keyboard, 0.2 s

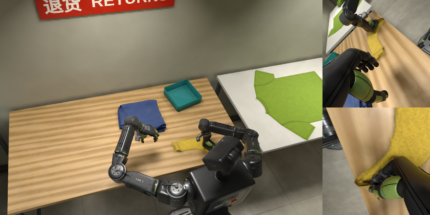R 487 1641 1013, 75 44 -49, -37 90 24, 0, tips 15 38 126, 22 53 126, 4 51 125, -13 47 122, -28 49 109. L 37 1489 975, 0 100 0, -98 0 -21, 59, tips 15 -10 125, 21 -84 125, 4 -84 125, -13 -85 121, -28 -87 110. Base. Camera 1673, 6 77 64, 100 -8 0

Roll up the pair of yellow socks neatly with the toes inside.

R> a1 r1 w1 i2 j3
